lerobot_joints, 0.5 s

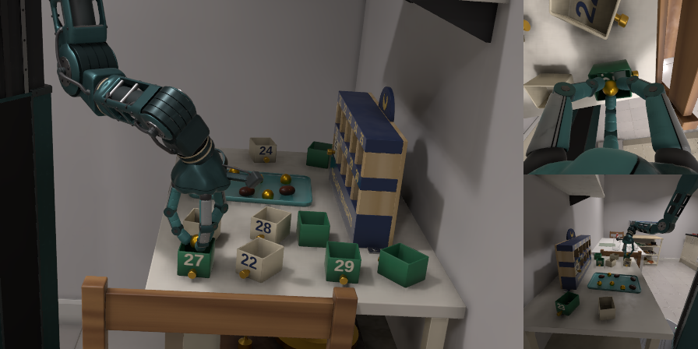R joints 21 11 84 40 -99 88, 436 -60 58, 0 0 -100, -23 -97 0, 22, tips 0 -19 152, 16 9 152, -17 10 153. Torso joints 845. Base. Camera 1025 -971 583, -43 83 -35, 87 48 7
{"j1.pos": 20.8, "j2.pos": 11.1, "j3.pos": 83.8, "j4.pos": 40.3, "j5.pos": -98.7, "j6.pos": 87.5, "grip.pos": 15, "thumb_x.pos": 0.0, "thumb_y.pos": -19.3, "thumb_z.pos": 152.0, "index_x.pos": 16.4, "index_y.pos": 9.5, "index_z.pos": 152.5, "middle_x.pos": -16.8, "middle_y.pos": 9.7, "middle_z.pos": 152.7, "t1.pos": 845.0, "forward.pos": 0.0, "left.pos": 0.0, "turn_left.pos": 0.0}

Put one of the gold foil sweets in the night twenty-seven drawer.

{"j1.pos": 20.8, "j2.pos": 11.0, "j3.pos": 83.9, "j4.pos": 40.2, "j5.pos": -98.7, "j6.pos": 87.3, "grip.pos": 19, "thumb_x.pos": 0.0, "thumb_y.pos": -22.3, "thumb_z.pos": 152.0, "index_x.pos": 18.9, "index_y.pos": 11.1, "index_z.pos": 152.6, "middle_x.pos": -19.5, "middle_y.pos": 11.1, "middle_z.pos": 152.7, "t1.pos": 845.0, "forward.pos": -0.1, "left.pos": 0.0, "turn_left.pos": 0.0}
